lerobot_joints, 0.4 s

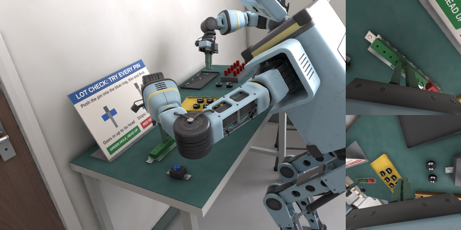R joints 137 42 -95 95 121 -77 55, 527 -138 130, -11 43 -89, -10 -90 -42, 4. L joints 96 71 -54 115 86 -102 71, 451 385 44, -1 0 -100, 50 -87 -1, 12. Torso joints 304. Base. Camera -161 1093 575, 56 -71 -44, -82 -55 -16
{"right_j1.pos": 136.6, "right_j2.pos": 42.4, "right_j3.pos": -94.8, "right_j4.pos": 95.2, "right_j5.pos": 120.9, "right_j6.pos": -76.7, "right_j7.pos": 55.3, "right_grip.pos": 3, "left_j1.pos": 95.5, "left_j2.pos": 71.0, "left_j3.pos": -54.3, "left_j4.pos": 115.1, "left_j5.pos": 85.7, "left_j6.pos": -102.1, "left_j7.pos": 70.7, "left_grip.pos": 11, "t1.pos": 304.1, "forward.pos": 0.0, "left.pos": 0.0, "turn_left.pos": 0.0}

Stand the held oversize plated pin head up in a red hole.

{"right_j1.pos": 136.6, "right_j2.pos": 42.7, "right_j3.pos": -94.5, "right_j4.pos": 97.8, "right_j5.pos": 124.3, "right_j6.pos": -73.2, "right_j7.pos": 69.9, "right_grip.pos": 0, "left_j1.pos": 98.0, "left_j2.pos": 70.3, "left_j3.pos": -52.8, "left_j4.pos": 114.9, "left_j5.pos": 87.6, "left_j6.pos": -105.5, "left_j7.pos": 71.3, "left_grip.pos": 11, "t1.pos": 304.1, "forward.pos": -0.2, "left.pos": 0.0, "turn_left.pos": 0.0}
